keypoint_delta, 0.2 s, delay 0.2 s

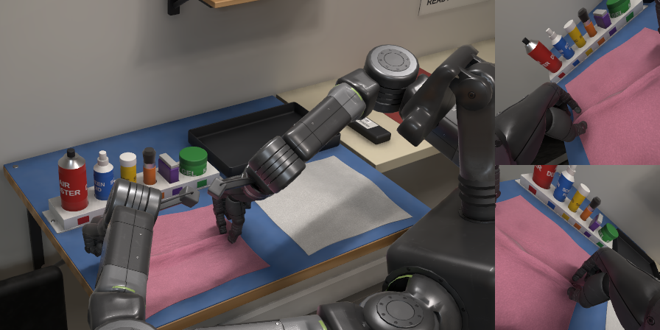R 10 864 1150, -2 100 -1, -56 -1 83, 7, tips 15 29 125, 16 57 127, 6 44 74, -10 41 66, -21 39 60. L -166 864 1040, 1 100 1, 50 0 -87, 8, tips 16 -31 125, 15 -65 126, 6 -44 74, -10 -40 66, -22 -39 59. Base. Camera 880, 3 53 85, 100 -5 0

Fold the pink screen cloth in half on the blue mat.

R500502499497500504505500493t500509499i501491498m499500500r500500500l500499500 L500502500497499505505500492t499493500i500506499m500500499r500500499l500500500 B500500500
